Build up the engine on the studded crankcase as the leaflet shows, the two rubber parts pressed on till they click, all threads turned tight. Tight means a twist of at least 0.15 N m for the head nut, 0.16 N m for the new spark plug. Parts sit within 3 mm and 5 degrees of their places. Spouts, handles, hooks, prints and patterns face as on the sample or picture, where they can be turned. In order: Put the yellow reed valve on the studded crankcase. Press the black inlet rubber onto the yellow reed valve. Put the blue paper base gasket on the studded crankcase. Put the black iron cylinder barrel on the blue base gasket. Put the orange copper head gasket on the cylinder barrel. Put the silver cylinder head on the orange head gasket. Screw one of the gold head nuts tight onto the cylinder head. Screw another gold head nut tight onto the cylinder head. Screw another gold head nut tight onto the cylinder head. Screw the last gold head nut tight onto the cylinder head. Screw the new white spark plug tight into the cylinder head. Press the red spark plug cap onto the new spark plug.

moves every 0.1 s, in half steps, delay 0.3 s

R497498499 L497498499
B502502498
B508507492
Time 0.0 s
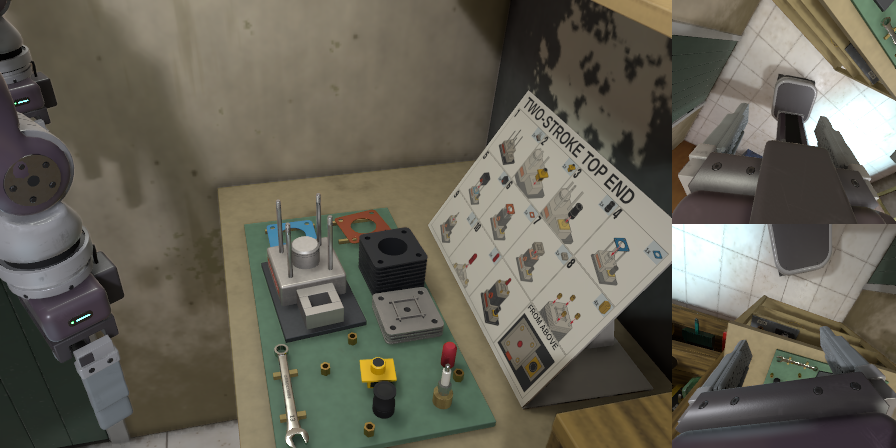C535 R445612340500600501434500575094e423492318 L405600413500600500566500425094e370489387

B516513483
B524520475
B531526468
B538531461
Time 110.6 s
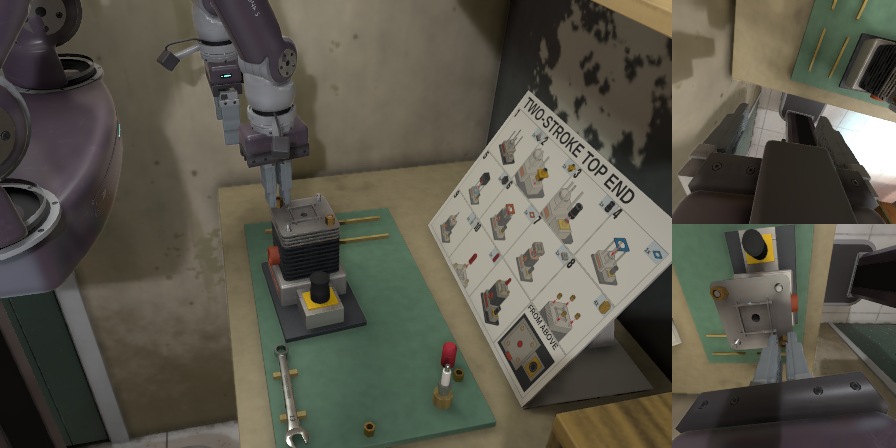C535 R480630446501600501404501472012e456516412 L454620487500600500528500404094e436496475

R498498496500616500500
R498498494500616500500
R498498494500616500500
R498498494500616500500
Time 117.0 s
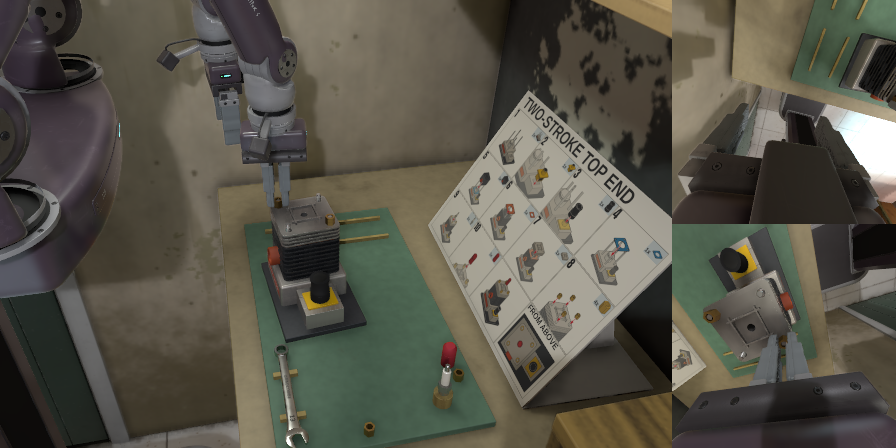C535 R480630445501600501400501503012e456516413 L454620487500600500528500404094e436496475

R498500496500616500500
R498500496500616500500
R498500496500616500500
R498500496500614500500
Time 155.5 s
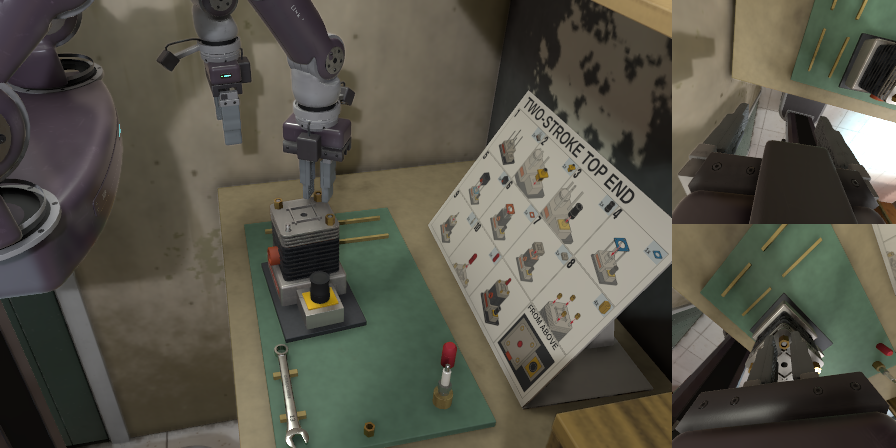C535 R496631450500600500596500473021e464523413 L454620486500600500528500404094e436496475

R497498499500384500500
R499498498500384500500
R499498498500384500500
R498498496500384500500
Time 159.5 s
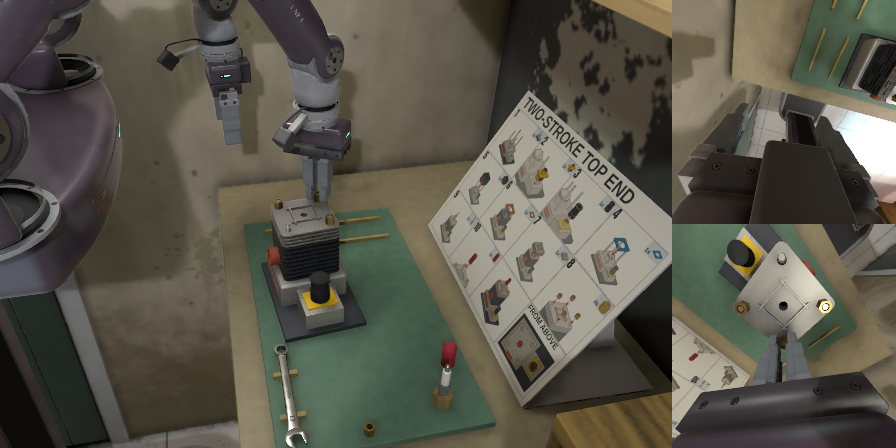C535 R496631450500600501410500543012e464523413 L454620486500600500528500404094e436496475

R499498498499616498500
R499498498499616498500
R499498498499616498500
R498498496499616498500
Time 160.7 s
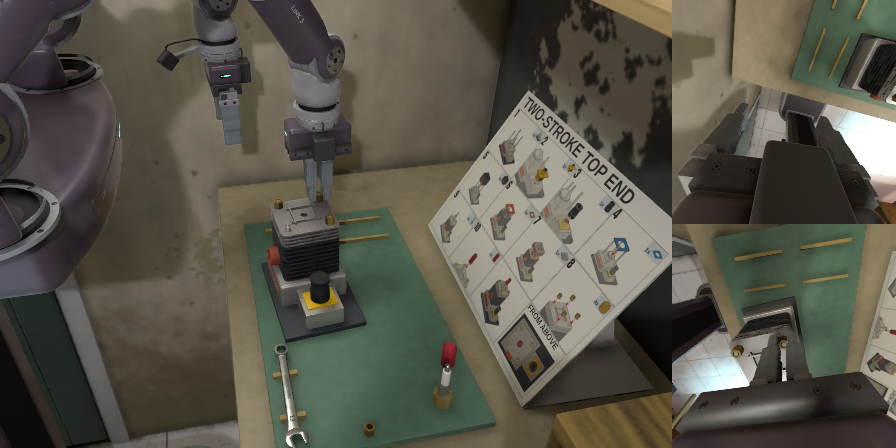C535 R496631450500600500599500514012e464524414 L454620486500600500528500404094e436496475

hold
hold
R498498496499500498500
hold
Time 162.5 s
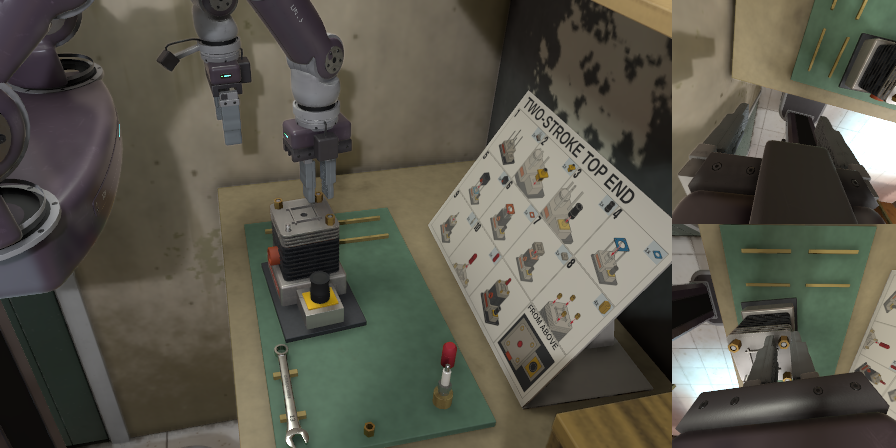C535 R496631450501600500588499548021e464523414 L454620487500600500528500404094e436496475

R499498498500384500500
R499498498500384500500
R499498498498382501500
R499498498498382501500
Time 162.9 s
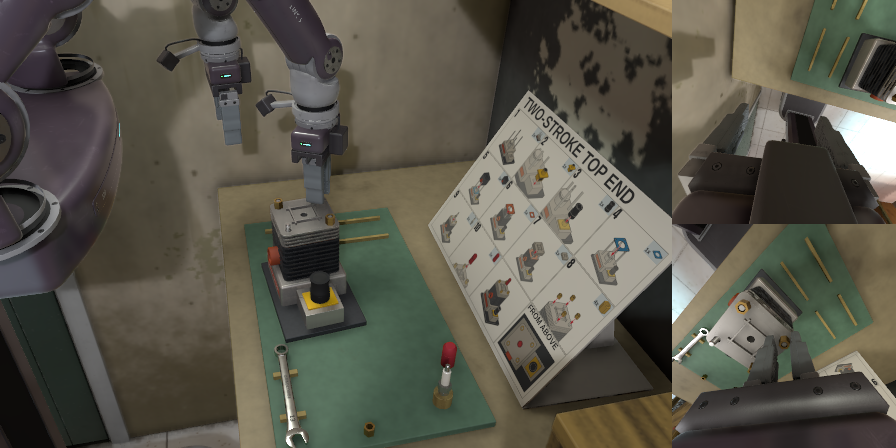C535 R496631450501600500520499598021e463523414 L454620487500600500528500404094e436496475

R499498498500382500500
R497498497500396500500
R497498497500418500500
R498498496500448500486
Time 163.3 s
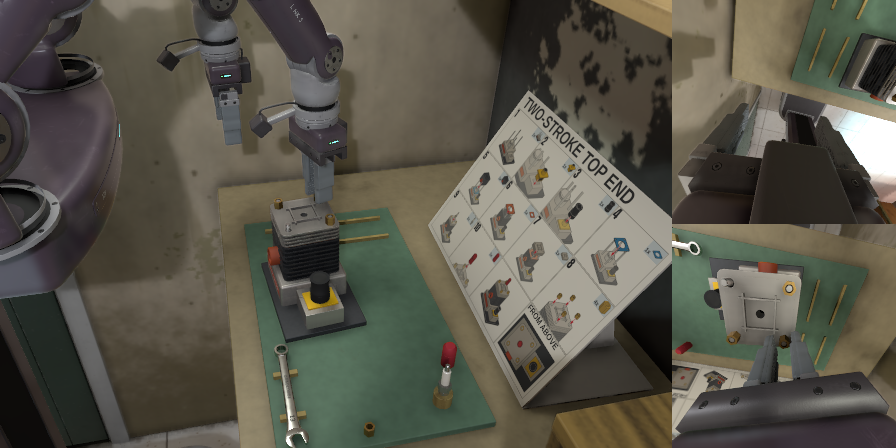C535 R496631450501600500438501579021e464523414 L454620487500600500528500404094e436496475

R499500498500476500500
hold
hold
R499500498500520500500
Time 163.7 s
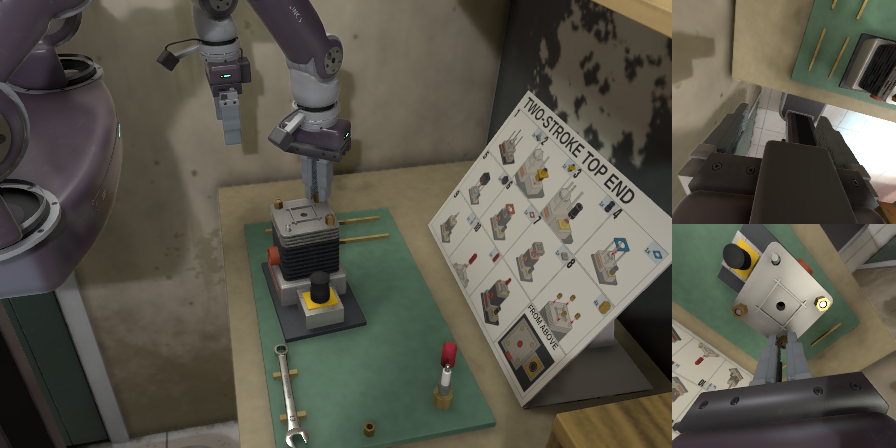C535 R496631450501600501407501537013e464523413 L454620487500600500528500404094e436496475

R499500498500554500500
R499500498500582500500
R499500498500602500500
R499500498500610500500
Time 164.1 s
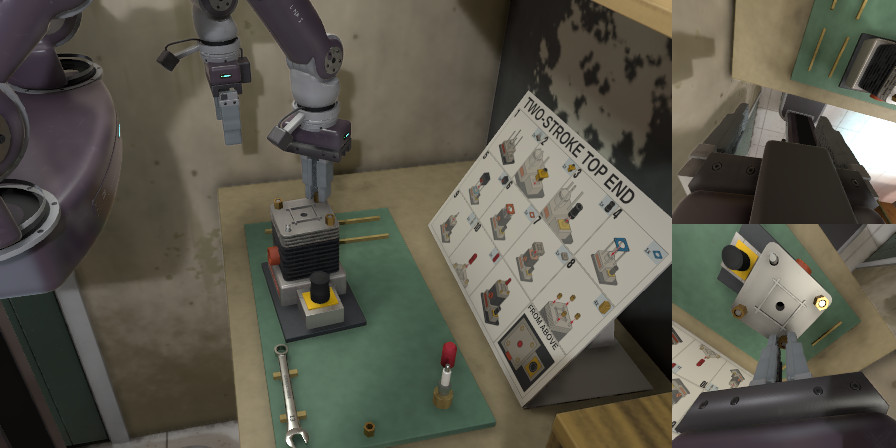C535 R496631450501600501411501546012e464523413 L454620486500600500528500404094e436496475

R499500498500612500500
R499500498499612498500
R498500496499614498500
R498500496500612500500
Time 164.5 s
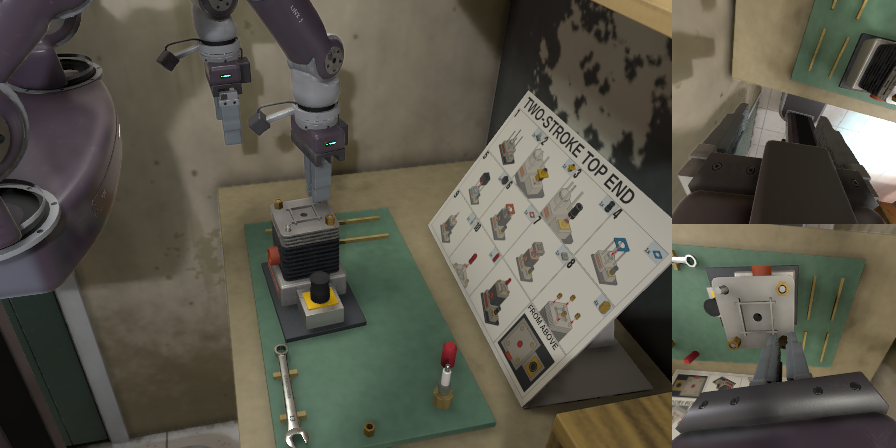C535 R496631450501600501466500594012e464523413 L454620486500600500528500404094e436496475

R498500496500612500500
R498500496500602500500
R499500498500580500500
R499500498500554500500
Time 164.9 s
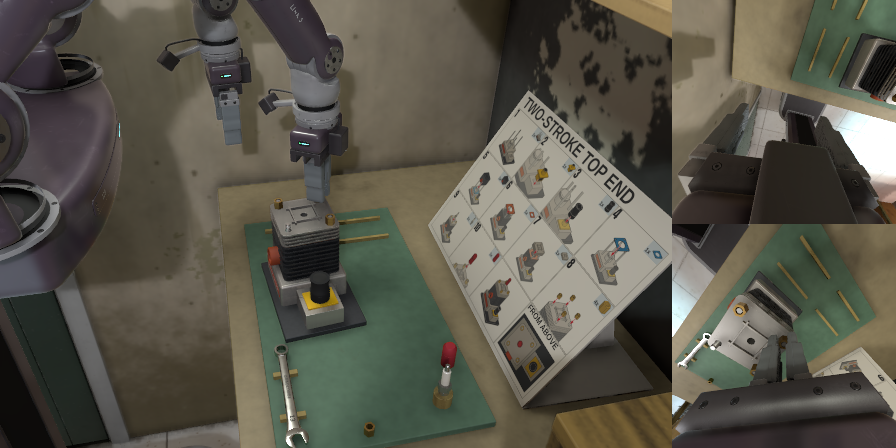C535 R496631450501600500546500589012e464523414 L454620487500600500528500404094e436496475

hold
R499500498500510500500
hold
hold
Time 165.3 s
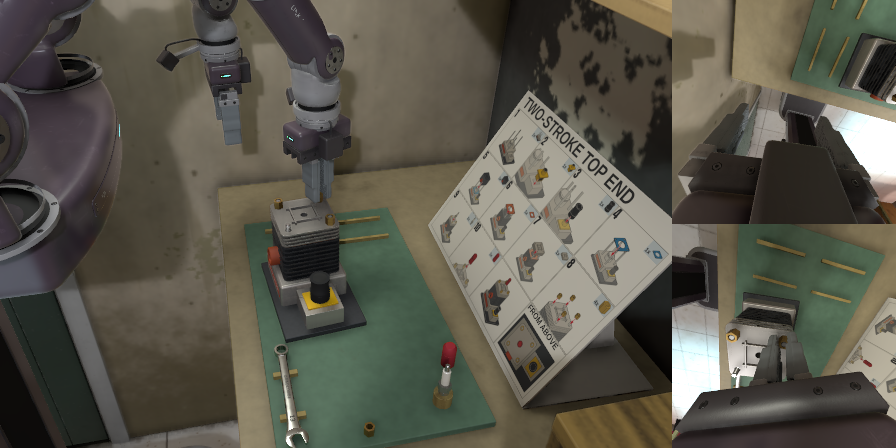C535 R496631450500600500582500557012e464524414 L454620486500600500528500404094e436496475

R498500496500504500510
R498500496502502499509
hold
hold
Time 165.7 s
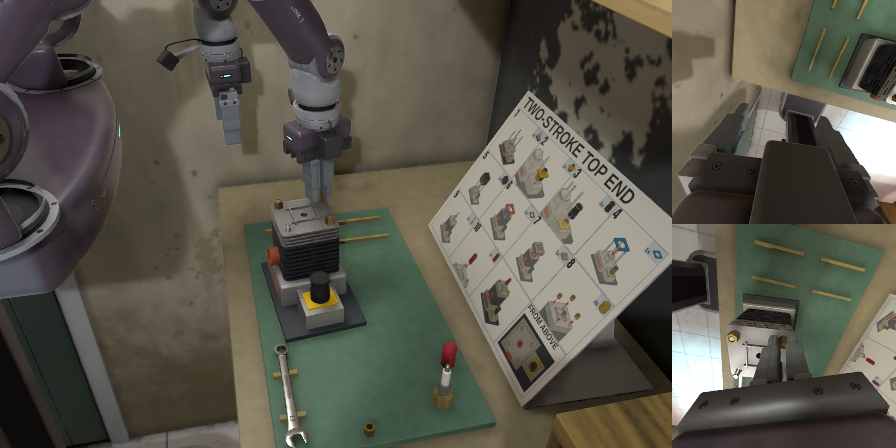C535 R496631450500600500583500556012e464524414 L454620487500600500528500404094e436496475

R499486498
R498468496
R502458475500482500500
R510460437498452501500
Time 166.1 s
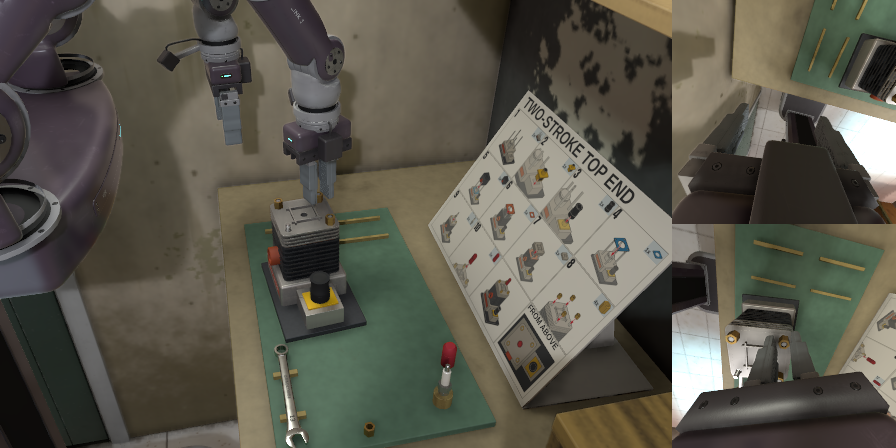C535 R496631450500600500583499555021e464523413 L454620487500600500528500404094e436496475

R516476406500430500500
R519496392500418500500
R520514389498414501500
R520524389498414501500
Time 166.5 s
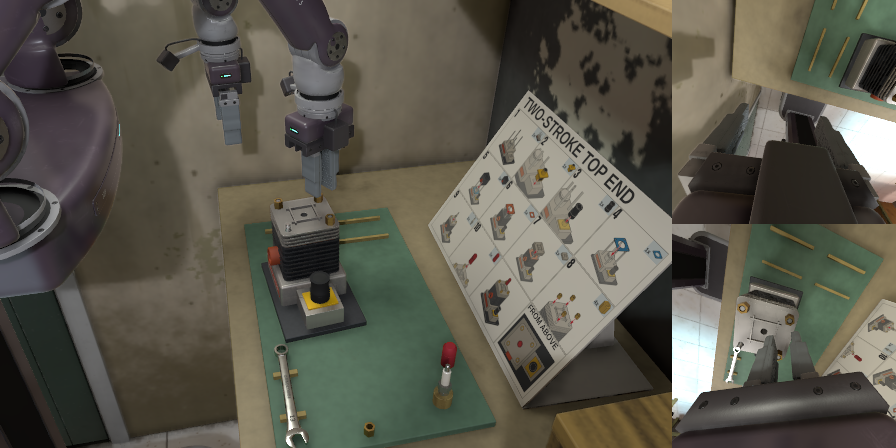C535 R498623442501600500569499572021e463517409 L454620487500600500528500404094e436496475

R521530391498416501500
R519534392499416498500
R517538393499418498500
R518540394497420499500
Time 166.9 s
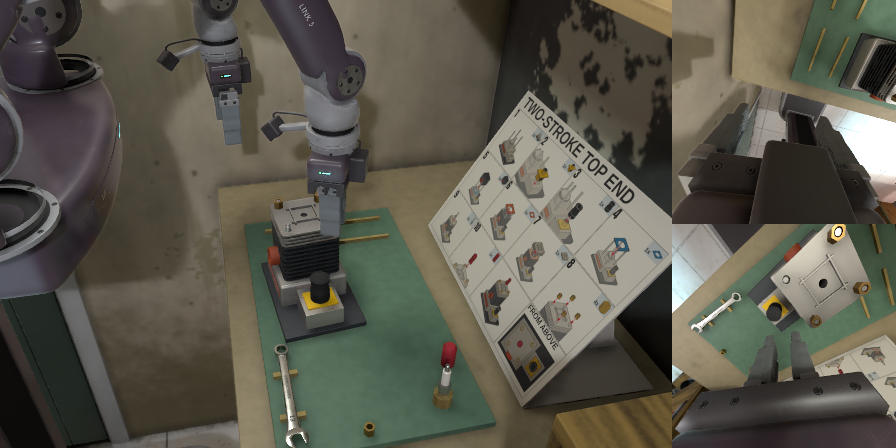C535 R503627419501600501514499599021e468513397 L454620486500600500528500404094e436496475

R519544396497420499503
R519548396499420498500
R518552399499422498500
R518558401497424499500
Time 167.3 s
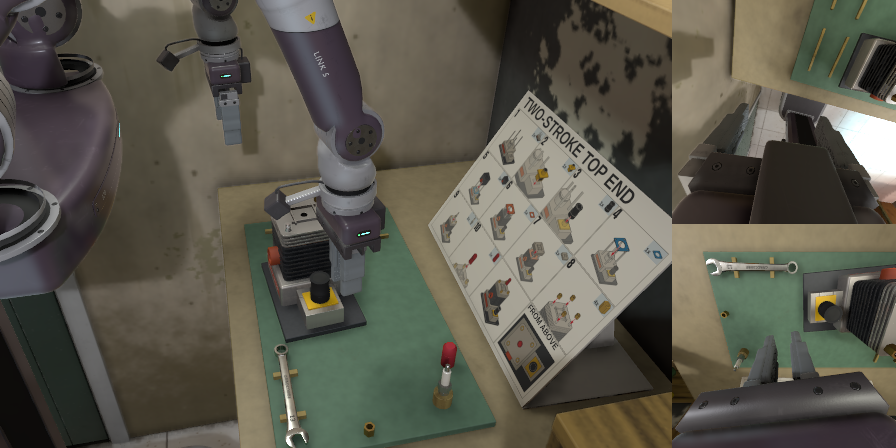C535 R507635397501600501456500590021e475516386 L454620486500600500528500404094e436496475

R516564410497430499500
R513568423499440498500
R510562441499456498500
R505550465497474499500
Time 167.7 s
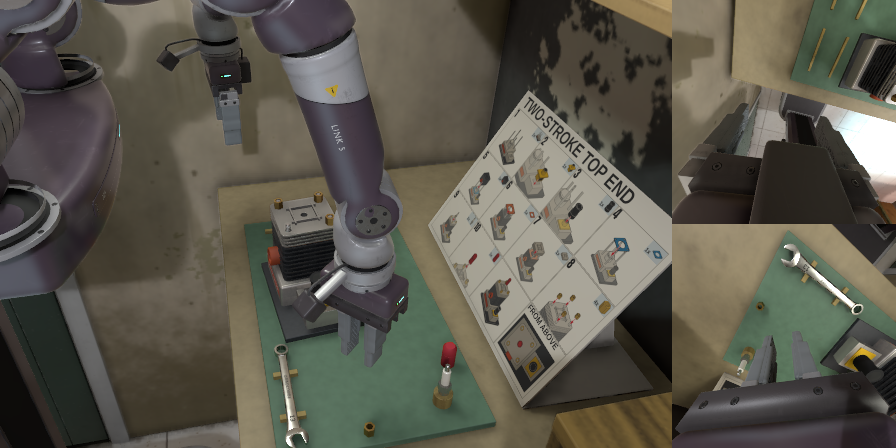C535 R512647376501600501415500552024e482524373 L454620486500600500528500404094e436496475

R500536485497488499500
R498524494
R499514498
hold
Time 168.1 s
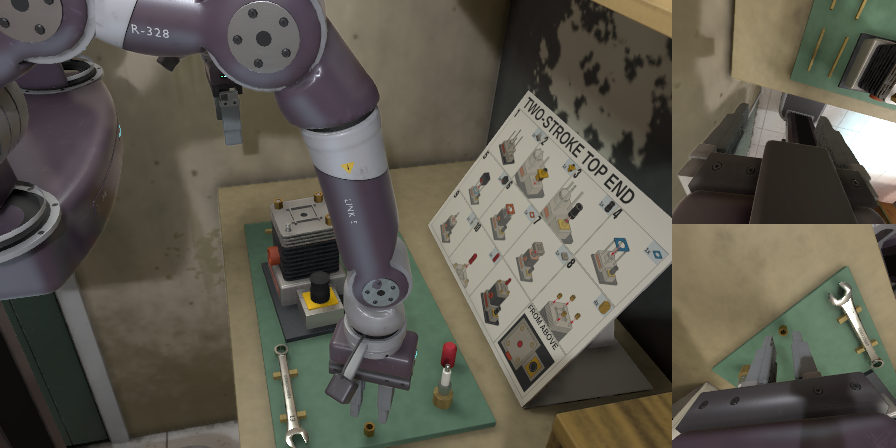C535 R514659365501600500404500527024e488536365 L454620486500600500529500404094e436496475

hold
hold
hold
hold
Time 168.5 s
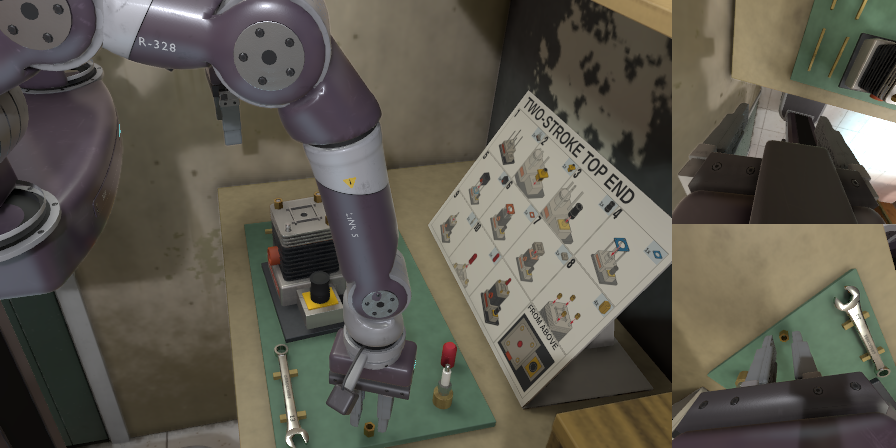C535 R514662365501600500404501526024e489539364 L454620486500600500528500404094e436496475

R496498502
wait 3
R498510501
R500520500
R500522500
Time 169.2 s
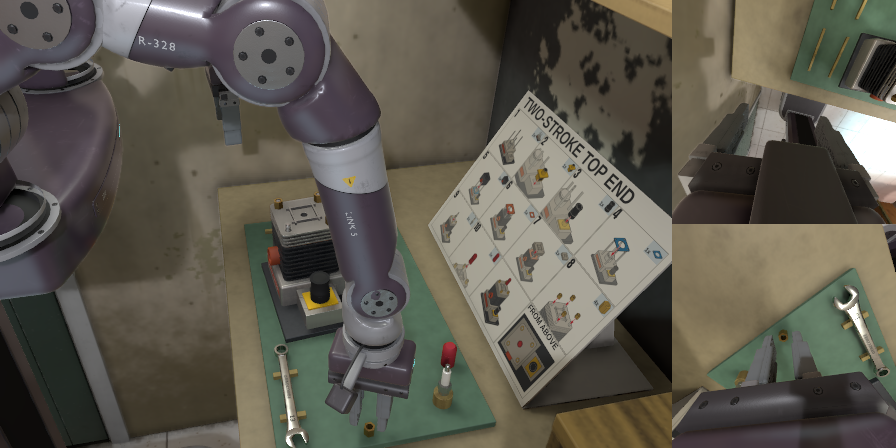C535 R514662365501600500404501526024e489539364 L454620486500600500528500404094e436496475

R498518501
R498510501
R497502499500498500483
hold
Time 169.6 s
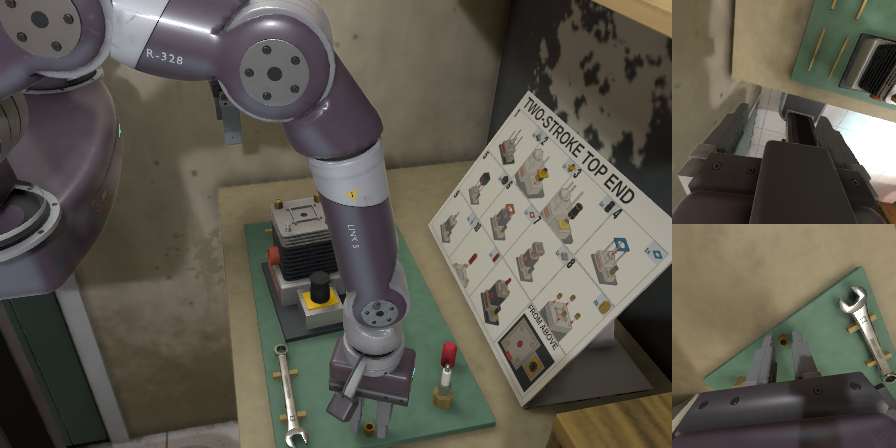C535 R514666365501600500404501526024e489542365 L454620486500600500528500404094e436496475

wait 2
R500496500
R498478501
R495458504500496500500
R486438528500472500500
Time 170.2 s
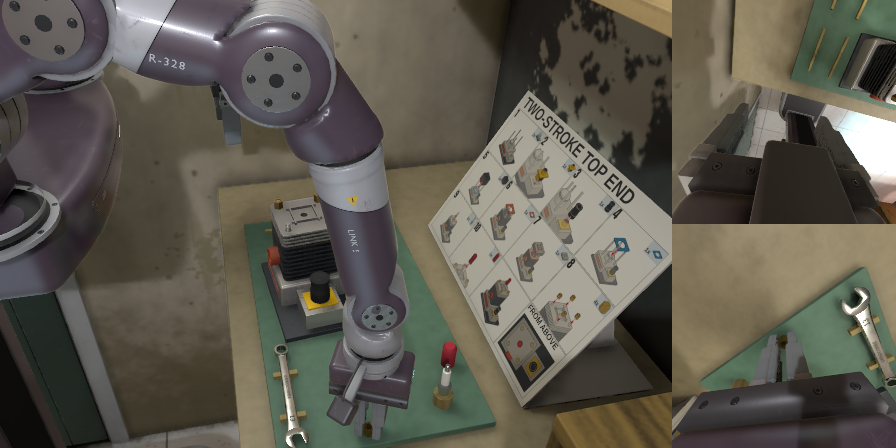C535 R514667365501600500403501525012e490544365 L454620486500600500528500404094e436496475

R473428555500444500500
R465428576501424502500
R461434586501414502500
R458440590501408502500
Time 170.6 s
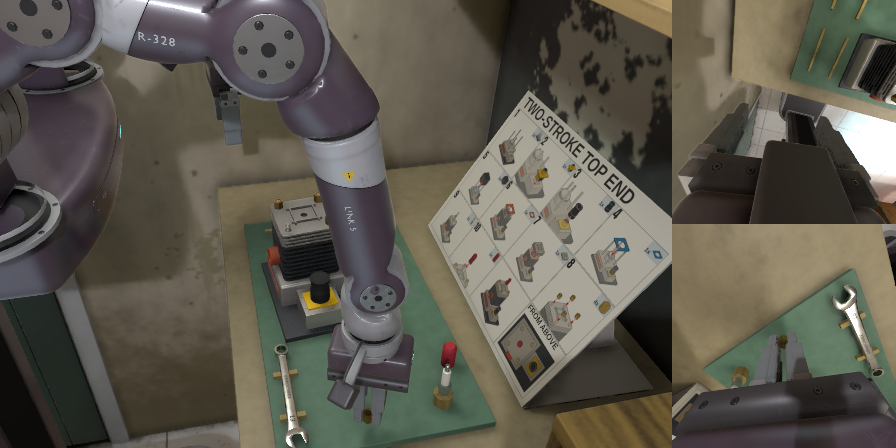C535 R513659368501600500402501517012e488536366 L454620486500600500529500404094e436496475

R458442590501406502500
R458444590501406502500
R457444592501406502500
R457446592501404502500
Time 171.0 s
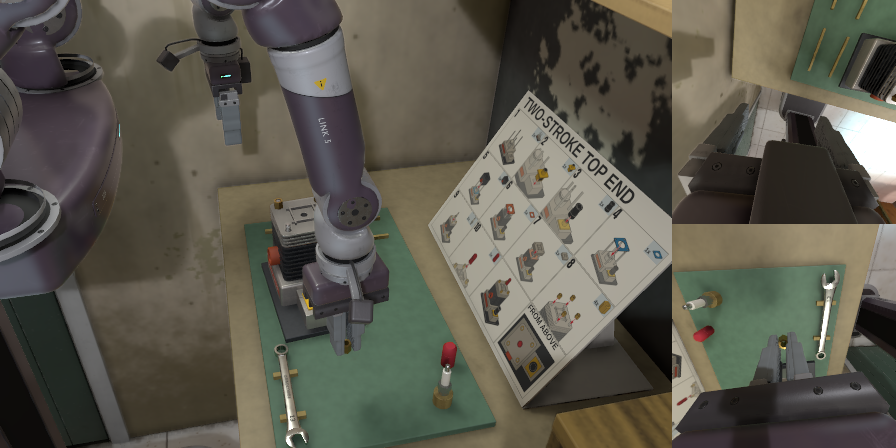C535 R505645385501600500409501458012e480522379 L454620486500600500528500404094e436496475

R457448592501404502500
R458450594501404502500
R457454592502404504500
R461464582502416504500
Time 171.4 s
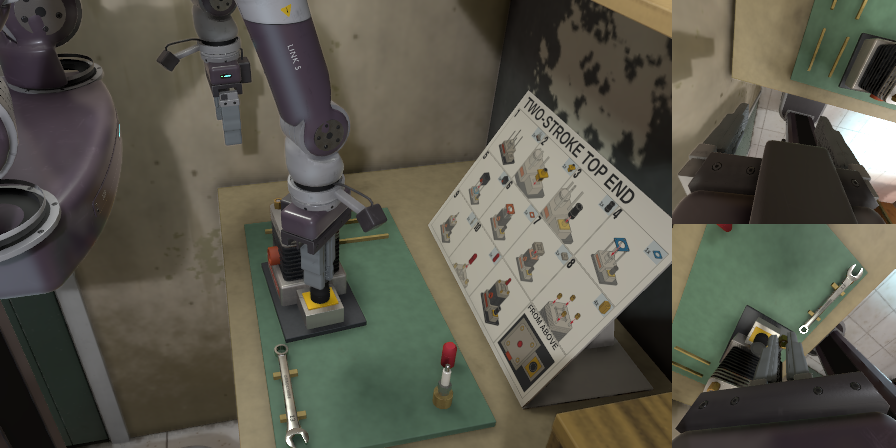C535 R496633405501600500457500410012e469513390 L454620486500600500528500404094e436496475

R467478566503432501500
R481496541503456501500
R491510519503478501500
R497516503
